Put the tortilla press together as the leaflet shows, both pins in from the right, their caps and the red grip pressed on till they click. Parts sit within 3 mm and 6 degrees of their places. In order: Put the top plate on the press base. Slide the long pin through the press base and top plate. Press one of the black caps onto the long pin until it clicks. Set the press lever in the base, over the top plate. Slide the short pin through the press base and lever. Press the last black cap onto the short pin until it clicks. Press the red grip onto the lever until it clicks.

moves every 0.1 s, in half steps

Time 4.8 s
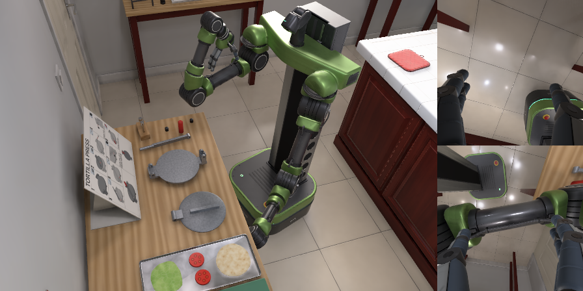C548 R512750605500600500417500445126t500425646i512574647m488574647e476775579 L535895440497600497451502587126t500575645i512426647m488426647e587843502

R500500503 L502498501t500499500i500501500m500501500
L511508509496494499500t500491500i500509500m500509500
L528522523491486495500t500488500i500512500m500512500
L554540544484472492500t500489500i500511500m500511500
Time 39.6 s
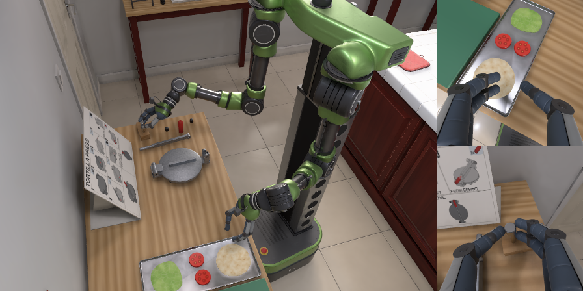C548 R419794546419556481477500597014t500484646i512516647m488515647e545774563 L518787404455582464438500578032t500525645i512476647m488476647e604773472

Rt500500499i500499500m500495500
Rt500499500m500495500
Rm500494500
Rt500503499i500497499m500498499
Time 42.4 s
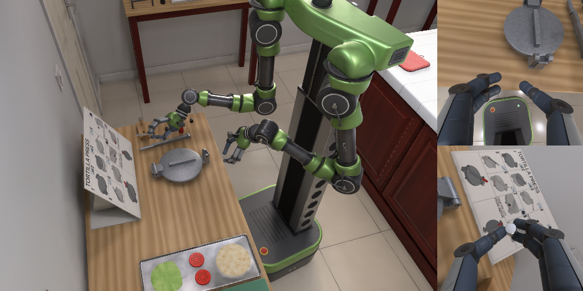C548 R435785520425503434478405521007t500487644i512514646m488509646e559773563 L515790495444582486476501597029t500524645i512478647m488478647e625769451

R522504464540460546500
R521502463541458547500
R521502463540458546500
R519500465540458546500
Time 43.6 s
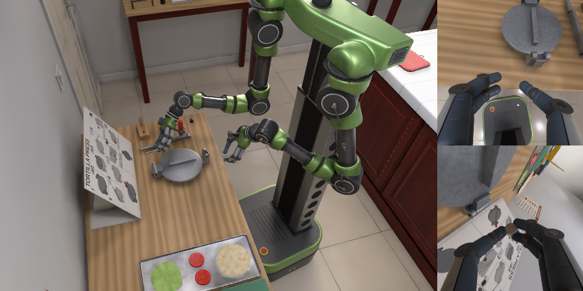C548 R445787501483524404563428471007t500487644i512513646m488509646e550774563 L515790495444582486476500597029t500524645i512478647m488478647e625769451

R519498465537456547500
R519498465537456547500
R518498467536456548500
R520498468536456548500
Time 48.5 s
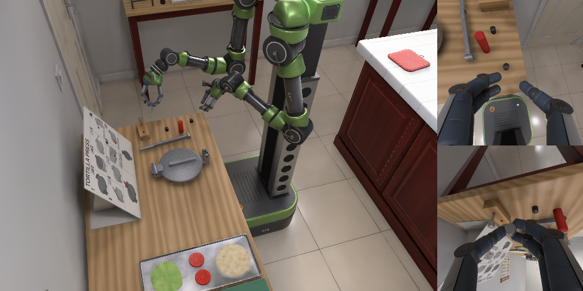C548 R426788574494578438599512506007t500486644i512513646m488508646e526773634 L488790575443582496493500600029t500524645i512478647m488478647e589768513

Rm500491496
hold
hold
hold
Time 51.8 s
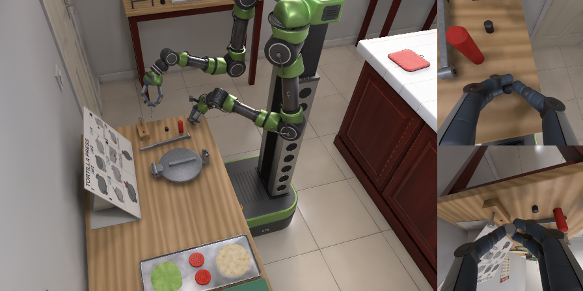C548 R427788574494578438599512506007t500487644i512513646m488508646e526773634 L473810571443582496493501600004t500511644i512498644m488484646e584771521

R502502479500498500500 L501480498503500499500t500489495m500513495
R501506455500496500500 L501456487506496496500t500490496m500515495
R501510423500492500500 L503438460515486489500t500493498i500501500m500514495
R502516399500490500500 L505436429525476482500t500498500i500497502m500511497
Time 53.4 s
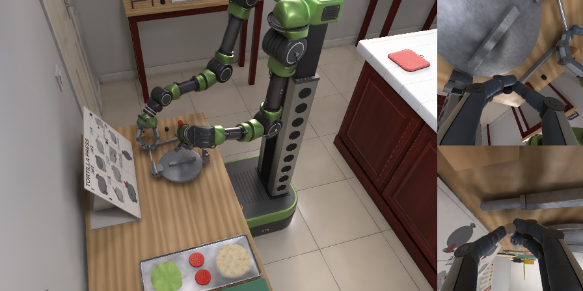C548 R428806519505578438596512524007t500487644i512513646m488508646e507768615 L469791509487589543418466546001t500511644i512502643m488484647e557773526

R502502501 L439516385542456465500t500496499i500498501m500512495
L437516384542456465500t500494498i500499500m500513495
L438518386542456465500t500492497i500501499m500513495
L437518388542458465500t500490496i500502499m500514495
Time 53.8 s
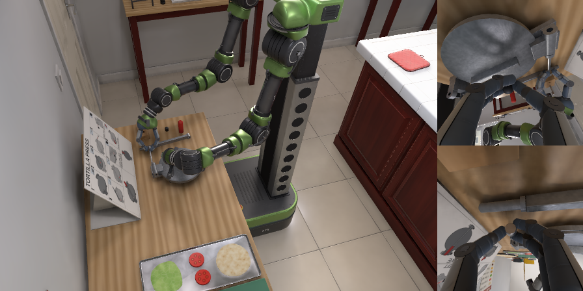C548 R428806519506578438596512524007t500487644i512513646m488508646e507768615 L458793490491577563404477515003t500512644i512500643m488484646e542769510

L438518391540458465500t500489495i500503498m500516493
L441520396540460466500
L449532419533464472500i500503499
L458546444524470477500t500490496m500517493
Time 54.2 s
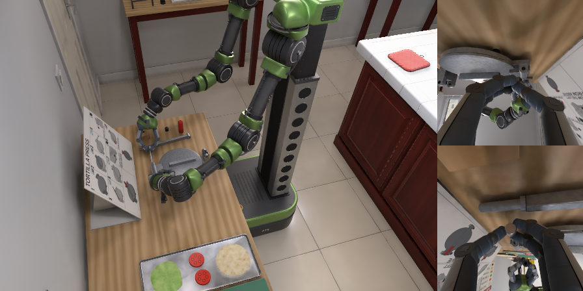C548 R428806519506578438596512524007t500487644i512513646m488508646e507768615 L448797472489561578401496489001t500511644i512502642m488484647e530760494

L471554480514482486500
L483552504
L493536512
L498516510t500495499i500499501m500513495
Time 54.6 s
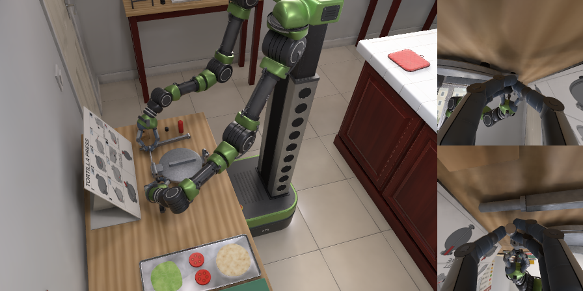C548 R428806519506578438596512524007t500487644i512513646m488508646e507768615 L443806469486557581402504481001t500511644i512502643m488484647e526756490

Lt500499500i500496502m500510496
Lt500498500
hold
Lt500495498m500509497
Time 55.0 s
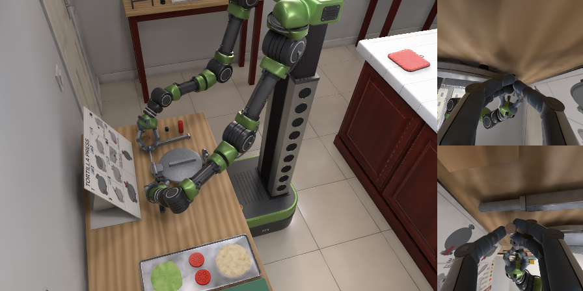C548 R428806519506578438596512524007t500487644i512513646m488508646e507768615 L443807470486557581402503481005t500514646i512499644m488485646e526756490

hold
R500498504 L500496504
hold
R500500504
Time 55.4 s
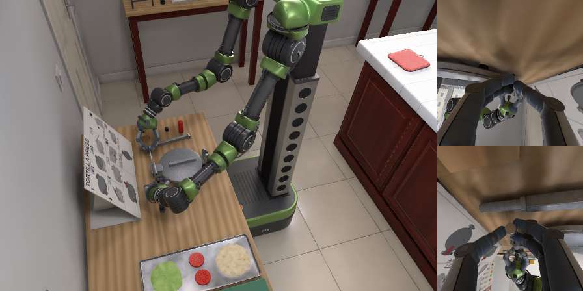C548 R428806519506578438596512524007t500487644i512513646m488508646e507768615 L443806470486557581402503481005t500513645i512498644m488485646e526756490

hold
hold
R503498499494496498500
R502500496490492498500
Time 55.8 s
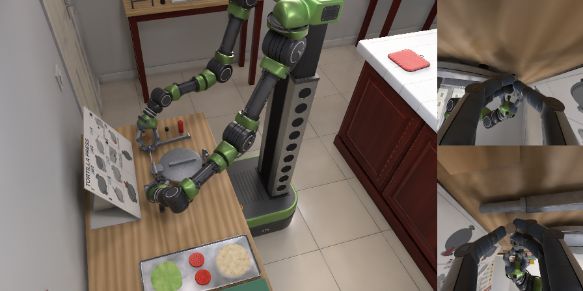C548 R428807519506578437596512524007t500487644i512513646m488508646e507768615 L443806470486557581402503481005t500513645i512498644m488485646e526756490

R500500494486490497500
R500500494486492497500
R502498494490494498500
R502498494
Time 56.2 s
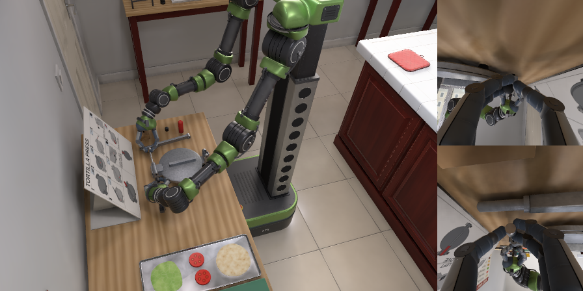C548 R428807517511573432595512528007t500487644i512513646m488508646e506768615 L443806470486557581402503481005t500513645i512498644m488485646e526756490

R505498493
R506498491i500485493
R507498488
R506498485
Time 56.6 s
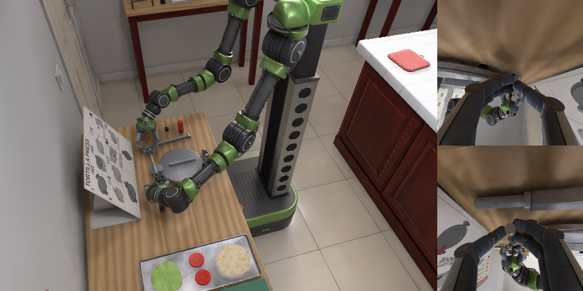C548 R428807516511572432595512529007t500486644i512513646m488508646e506767614 L443806470486557581402503481005t500513645i512498644m488485646e526756490

R508498481
R511498478
R511498478 L502498501
Ri500487495
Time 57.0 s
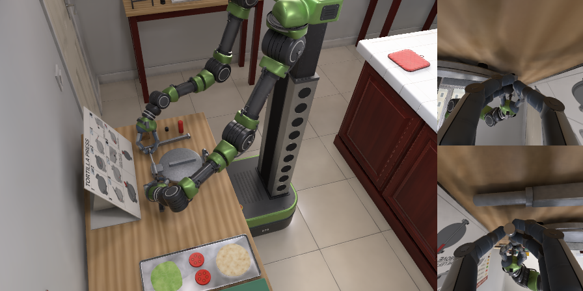C548 R429807514511572432595512528006t500486644i512511645m488507645e505767613 L443806471486557581402503481005t500513645i512498644m488485646e526756490

hold
hold
hold
R503500503
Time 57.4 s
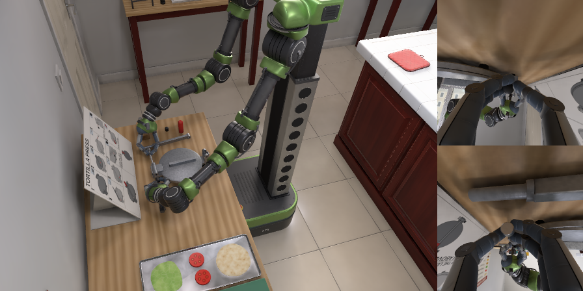C548 R429807513511572432595512529002t500488644i512508644m488506644e505767613 L443806470486557581402503481005t500513645i512498644m488485646e526756490

R501500507
R503500510496504498500
R504500510494506500500
R504500510494506500500
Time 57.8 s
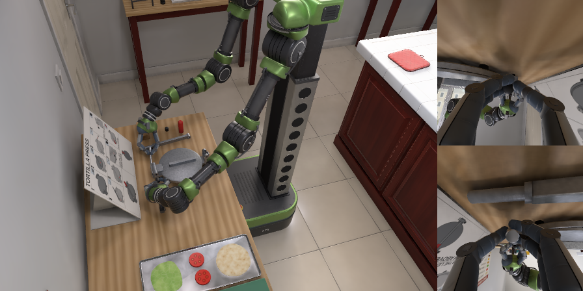C548 R430807513511571430595512527000t500491643i512506643m488506645e506767614 L443806470486557581402503481005t500513645i512498644m488485646e526756490

Rt500508497m500493497
R502498505
Ri500494497m500492497
hold
hold
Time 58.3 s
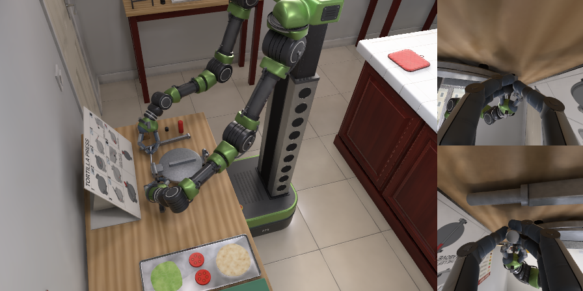C548 R430807514509570429596513525000t500492643i512506643m488506645e507768615 L443806470486557581402503481005t500513645i512498644m488485646e526756490

hold
R501502503509500499500t500505499i500496499m500495499
R499504502517500500500t500502500i500497499m500497499
R497506501523500501500t500501500i500498499m500498499
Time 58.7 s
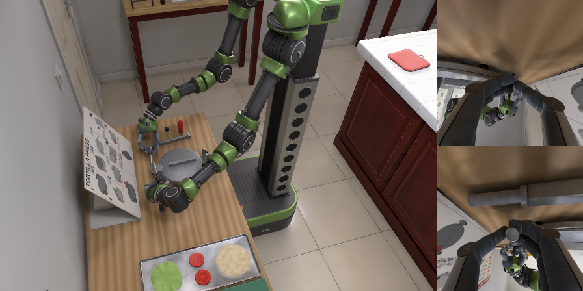C548 R430807514510573433596511526000t500491644i512507644m488505645e507767614 L443806470486557581402503481005t500513645i512498644m488485646e526756490

R498508499526500500500i500498499m500499500
R498508499529498499500t500501500i500499499
R497504501528498500500i500499500m500499500
R497504501528498500500t500501500
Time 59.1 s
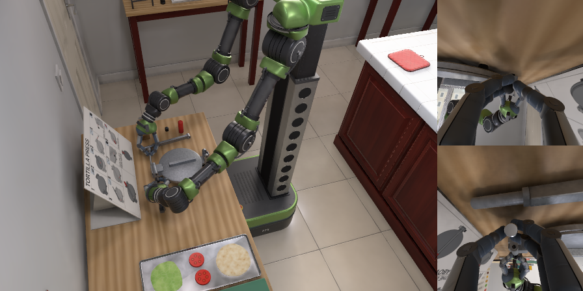C548 R429809514510583445596507528001t500489644i512509645m488505645e504765610 L443806470486557581402503481005t500513645i512498644m488485646e526756490

R499506502528498500500t500500501i500499499m500501500
R498506499530498501500i500499499m500502501
R497506501528498500500t500500499m500503501
R498506499526498500500t500501499
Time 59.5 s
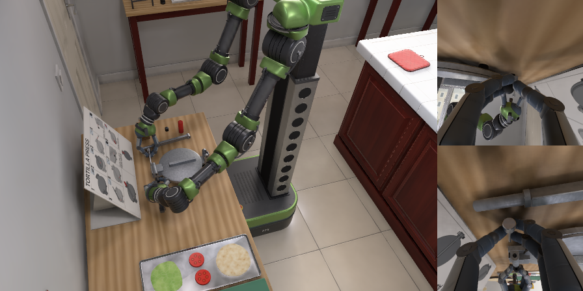C548 R428810514511591460595502530005t500487645i512511646m488508646e501762605 L443806470486557581402503481005t500513645i512498644m488485646e526756490

R497504501522500500500
R499504502515500500500t500501500i500499500m500499500
Rt500499501i500501501
Rt500498501i500503501m500500499
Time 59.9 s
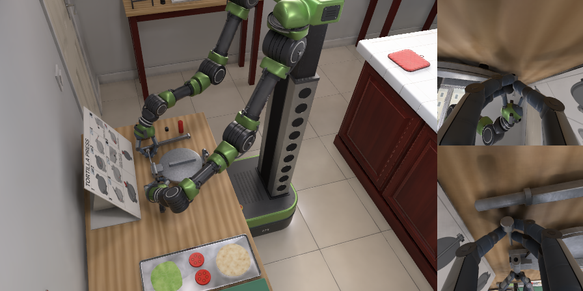C548 R428811514511594468595499530006t500486646i512510645m488508646e498760601 L443806470486557581402503481005t500513645i512498644m488485646e526756490

Rt500497500i500505500m500502499
Rt500496500i500506501m500504500
Rt500490499i500516501m500514501
Ri500518502
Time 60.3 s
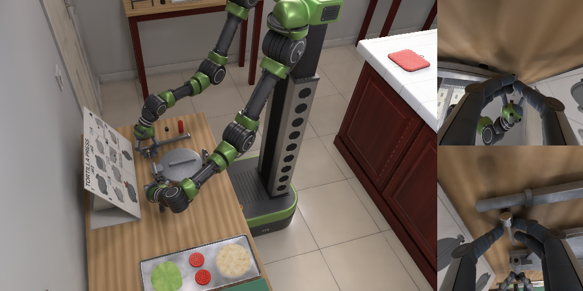C548 R428811514511594468595499530020t500479646i512516645m488516646e498760601 L443806470486557581402503481005t500513645i512498644m488485646e526756490

Rt500494500i500519502m500510501
Rt500498500i500515502
Ri500512502
hold
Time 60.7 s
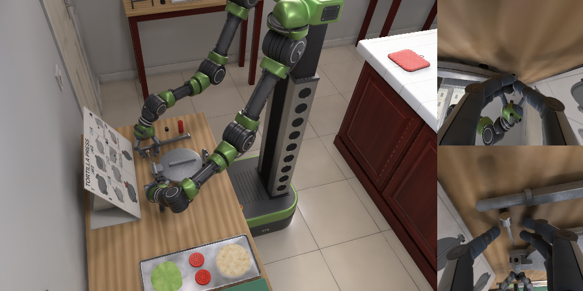C548 R428811514511594468595499530033t500475645i512527645m488523647e498760601 L443806470486557581402503481005t500513645i512498644m488485646e526756490

Rm500501500
Ri500506502
hold
Ri500505503
Ri500504503
Ri500503503
R503504503499500502500i500503502
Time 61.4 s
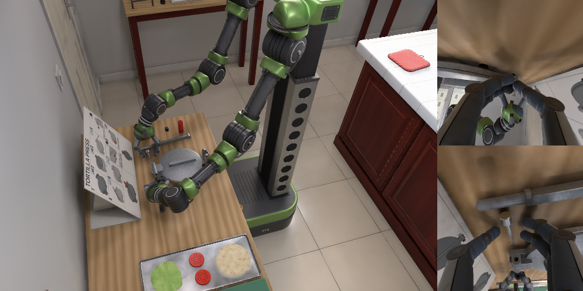C548 R428810514511594468595499530033t500475645i512528647m488523647e498760600 L443806470486557581402503481005t500513645i512498644m488485646e526756490

R503504503507498505500i500503502
R500506506519496508500i500502501
R499506508530494512500
R497506512537492515500i500501501
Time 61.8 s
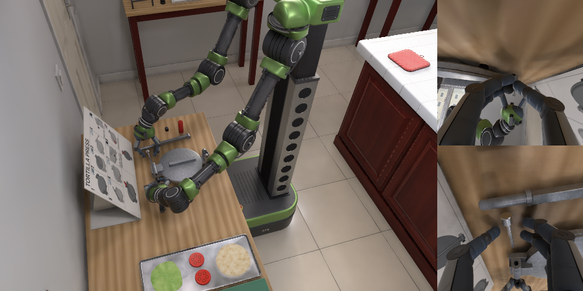C548 R428811515507598479595500533033t500475645i512528648m488523647e498758598 L443806470486557581402503481005t500513645i512498644m488485646e526756490

R497506514541492517500
R497506514541492517500t500504500i500495500m500496500
R497508512533494514500t500505500i500492499m500495500
R499508508524494510500t500505500i500492499m500495500
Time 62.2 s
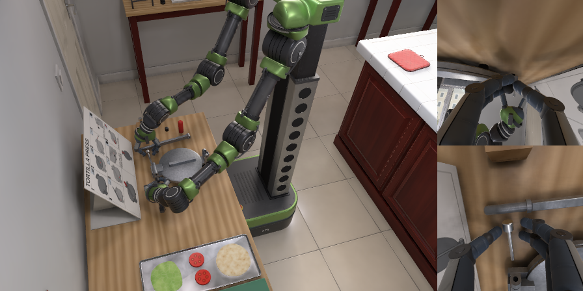C548 R427812517500600502593500536026t500479645i512524647m488520647e497755592 L443806470486557581402503481005t500513645i512498644m488485646e526756490

R498506506512496507500t500505500i500493499m500495500
Rt500505500i500494499m500495500
Rt500505500i500494500
R500506504502500501500t500505500i500495500m500495500
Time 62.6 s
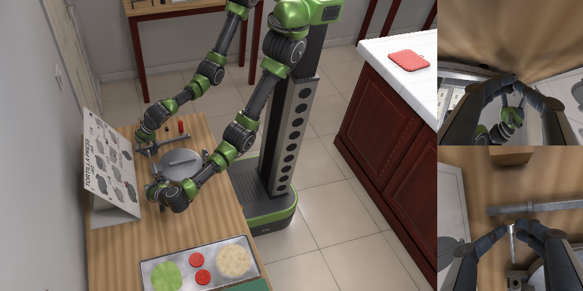C548 R426811517497600505593500538015t500484646i512517647m488517646e497753590 L443806470486557581402503481005t500513645i512498644m488485646e526756490

R500506504t500501500i500499500m500495500
Rt500499500i500501500
Rm500495500
hold
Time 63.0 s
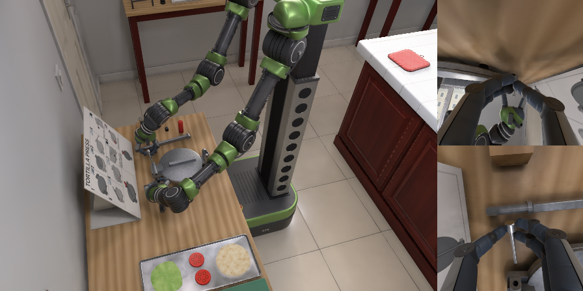C548 R426811517497600506593500538014t500484645i512518647m488513646e497753590 L443806470486557581402503481005t500513645i512498644m488485646e526756490

Rm500496500
R500506504m500498500
Rt500506498i500494498m500496499
R500504504t500512495i500490496m500492497
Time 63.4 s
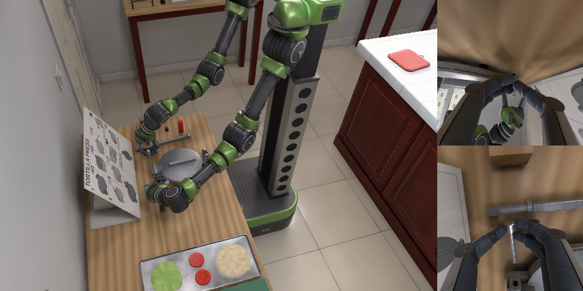C548 R426812517498600506593500538012t500485645i512516647m488512646e497753590 L443806470486557581402503481005t500513645i512498644m488485646e526756490

R500492504t500516493i500487495m500488495
R503478503498502499500
R506472500496506494500
R510472497494510487500
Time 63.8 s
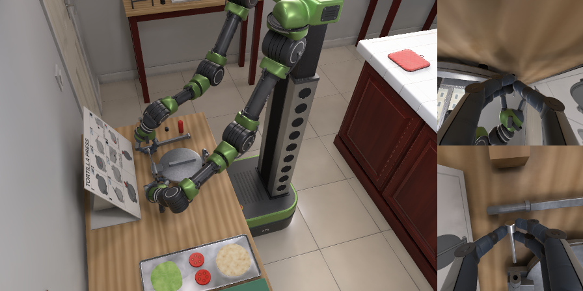C548 R427809517500600505593499536010t500487644i512516646m488511646e497754590 L443806470486557581402503481005t500513645i512498644m488485646e526756490

R512478498493512484500
R510484497493512484500
R507490499496508490500
hold
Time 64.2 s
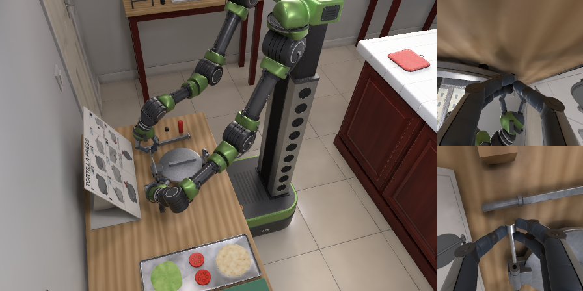C548 R428806516508600502595492530010t500487644i512516646m488511646e495752589 L443806470486557581402503481005t500513645i512498644m488485646e526756490

hold
hold
R503496497496500498500
R503494493494502498500
hold
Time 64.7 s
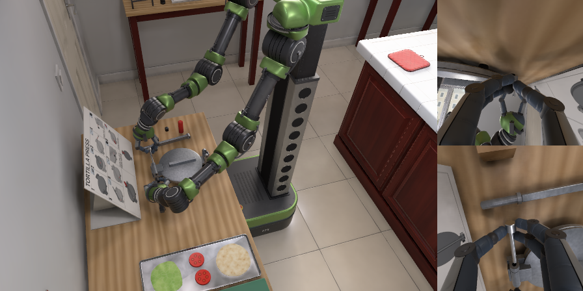C548 R429806515509600500595491530010t500487644i512516646m488511646e494752589 L443806470486557581402503481005t500513645i512498644m488485646e526756490

hold
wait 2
R502498501
R501498498502498501500
R502496494
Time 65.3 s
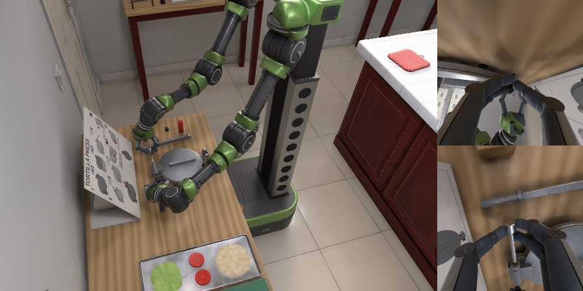C548 R429806515509600500595491530010t500487644i512516646m488511646e494751588 L443806470486557581402503481005t500513645i512498644m488485646e526756490

R503496493
R506496491
R506498490
R508498486
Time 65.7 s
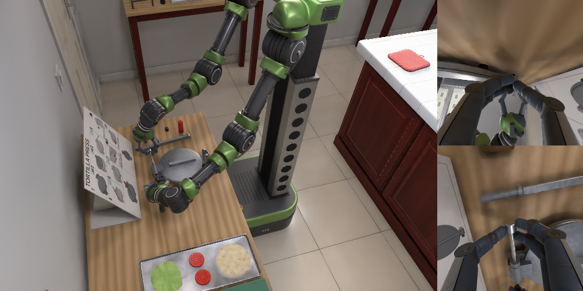C548 R429806513509600500595491530010t500487644i512516646m488511646e494750587 L443806470486557581402503481005t500513645i512498644m488485646e526756490

R509498484
hold
R504498495
hold
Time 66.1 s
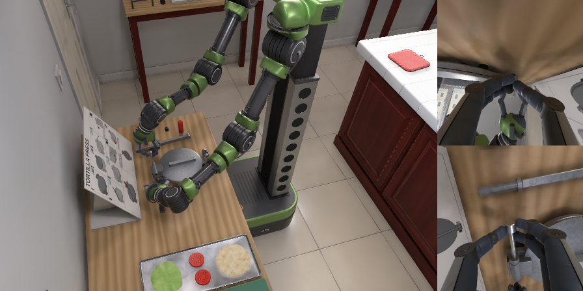C548 R430806510509600501595491530010t500487644i512516646m488511646e494749585 L443806470486557581402503481005t500513645i512498644m488485646e526756490

hold
hold
R507496488
R512496470
R515496458
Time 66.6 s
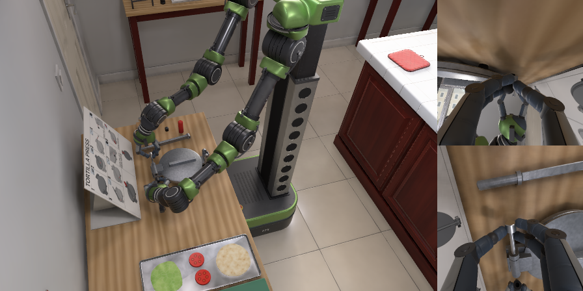C548 R431806507509600500595491530010t500487644i512516646m488511646e494747584 L443806470486557581402503481005t500513645i512498644m488485646e526756490

R516500461t500510496i500490496m500491496
R511498472t500503499i500497499m500497499
Rt500499500i500501500m500501500
Rt500498500i500502500m500502500
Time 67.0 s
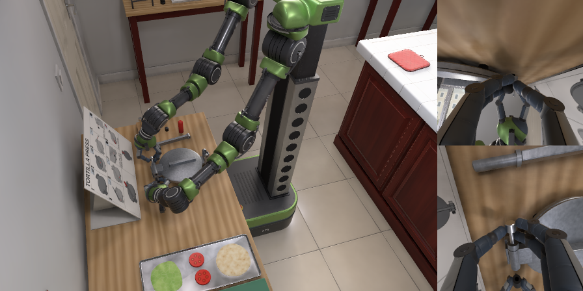C548 R432806502509600501595491530013t500485645i512517646m488513646e493744579 L443806470486557581402503481005t500513645i512498644m488485646e526756490

R503498503t500497500i500503500m500503500
Rt500496500i500504500m500504500
Rt500493500i500505500m500508500
Rm500508500
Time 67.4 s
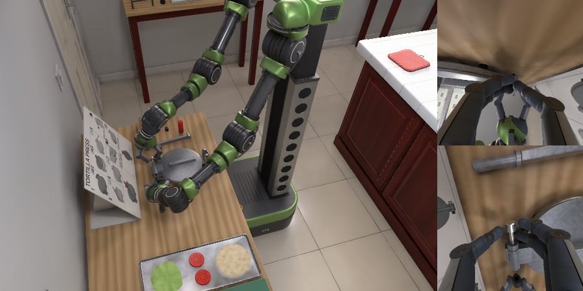C548 R432806503509600500595491530021t500481645i512521646m488517646e493744579 L443806470486557581402503481005t500513645i512498644m488485646e526756490

Ri500502500
Rt500498501
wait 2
R501498507498500499500
R498500521491500501500
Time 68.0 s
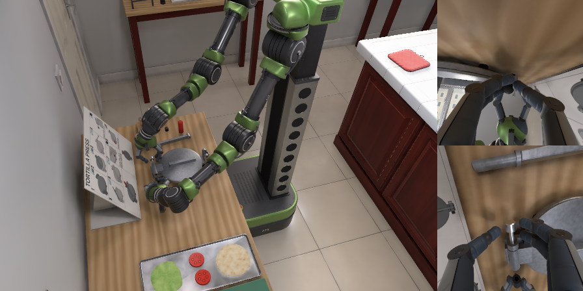C548 R433806503509600500595491530029t500476646i512523647m488523646e493744580 L443806470486557581402503481005t500513645i512498644m488485646e526756490

R492502540481498503500
R483504553474496505500
R474504554472494506500
R466502530479496504500
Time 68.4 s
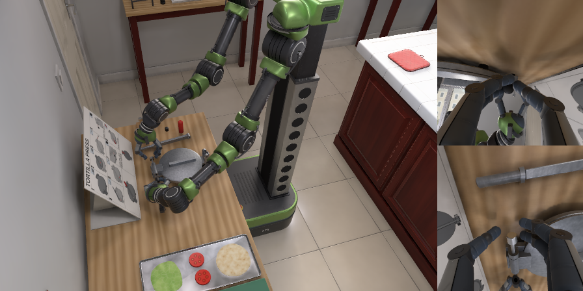C548 R430807509507599488594497533029t500476646i512523646m488523646e496753590 L443806470486557581402503481005t500513645i512498644m488485646e526756490

R466500499
R477498476
R495498465
R510498465
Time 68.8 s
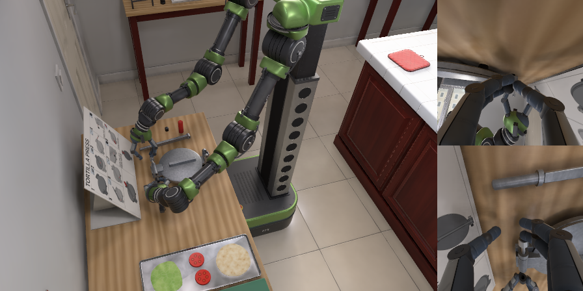C548 R425807507506598483594499534029t500476646i512523647m488523646e494752590 L443806470486557581402503481005t500513645i512498644m488485646e526756490

R513496468m500500501
R510496480
hold
hold
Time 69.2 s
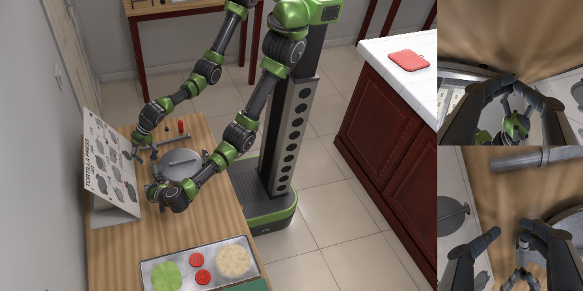C548 R427807503506598483594500534030t500476646i512523646m488523647e493750587 L443806470486557581402503481005t500513645i512498644m488485646e526756490

hold
L500502506500498500500
Rm500500499 L500506511
L498510514500496500500
L498510514
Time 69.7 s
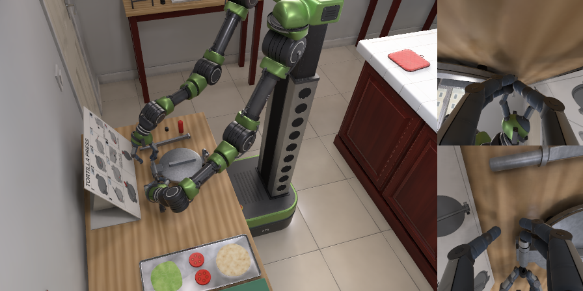C548 R427807503506598483594500534029t500476646i512523647m488523646e493750587 L443807471485557581402503480005t500513645i512498644m488485646e526757491

L498506514
L498502514
L498498514
L498498514
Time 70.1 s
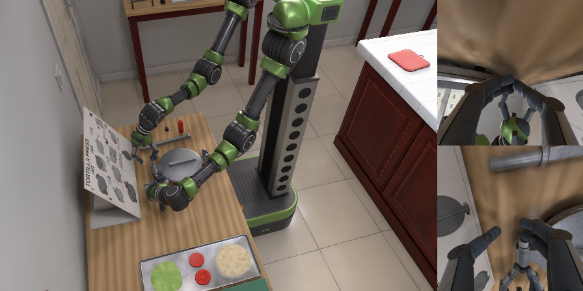C548 R427807503506598483594500534029t500476646i512523647m488523646e493750587 L442809473485557581402503479005t500513645i512498644m488485646e527758493

Rm500500501 L496496516
L496498516
L496498516
L498498514
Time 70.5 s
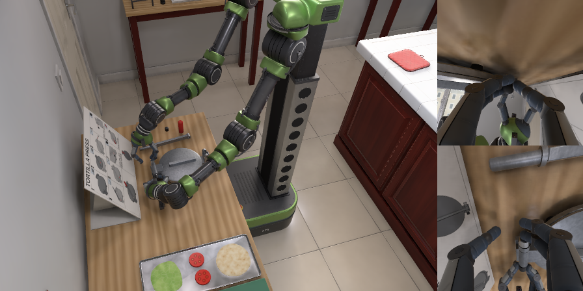C548 R427807503506598483594500534029t500476646i512523647m488523647e493750587 L441809475485557581402503479005t500513645i512498644m488485646e527758494

L499498513
hold
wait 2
Lt500497499m500507498
Rm500501499 Lt500499500m500503499
